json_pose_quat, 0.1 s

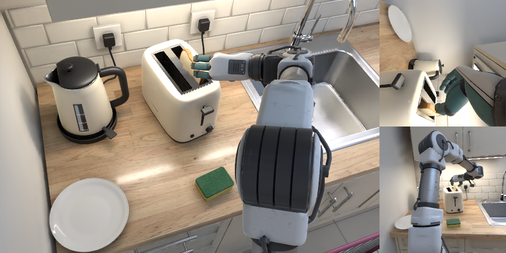R 173 -731 251, 16 -76 -63, 96 -2 27, 34, tips 15 22 124, 21 71 125, 4 72 125, -12 72 122. Camera 471 -159 877, -25 -53 -81, -94 33 8
{"arm": {"position": [0.173, -0.731, 0.251], "rotation": [0.375, 0.684, 0.592, -0.205], "gripper": 0.034, "thumb": [0.015, 0.022, 0.124], "index": [0.021, 0.071, 0.125], "middle": [0.004, 0.072, 0.125], "ring": [-0.012, 0.072, 0.122]}}

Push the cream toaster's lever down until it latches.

{"arm": {"position": [0.173, -0.714, 0.249], "rotation": [0.375, 0.735, 0.538, -0.175], "gripper": 0.036, "ring": [-0.012, 0.073, 0.121]}}
